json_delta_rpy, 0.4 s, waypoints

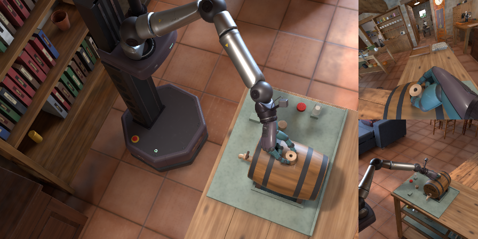R 815 -149 255, 80 -1 -60, -2 -100 -1, 18, tips 14 24 125, 15 68 125, 6 45 62, -10 43 56, -22 41 51. Base. Camera 892 -639 1547, -34 29 -90, 84 53 -14

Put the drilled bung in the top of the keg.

{"arm": {"position": {"x": -0.3, "y": -0.3, "z": 3.3}, "grip": 0.23, "thumb": {"thumb_x": 0.2, "thumb_y": -3.3, "thumb_z": 0.0}, "index": {"index_x": -0.1, "index_y": 3.7, "index_z": 0.0}, "middle": {"middle_x": 0.0, "middle_y": -0.8, "middle_z": 0.7}, "ring": {"ring_x": -0.2, "ring_y": -0.6, "ring_z": 0.4}, "little": {"little_x": 0.4, "little_y": 0.0, "little_z": 0.1}}, "base": {"forward": -0.1, "left": 0.0, "turn_left": 0.0}}
